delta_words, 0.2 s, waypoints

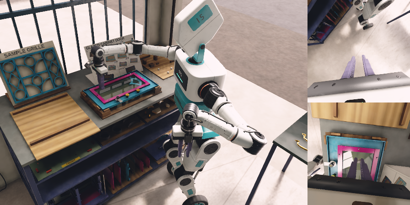R -303 1007 1444, 2 100 0, -60 1 80, 14. L 182 956 838, 0 100 0, 100 0 4, 27. Base. Camera 1123, 3 61 79, 100 -4 0

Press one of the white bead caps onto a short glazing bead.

R left 31 down 6 near 30 ccw 3 tipleft 1 close 14 L tipaway 0 B500500500
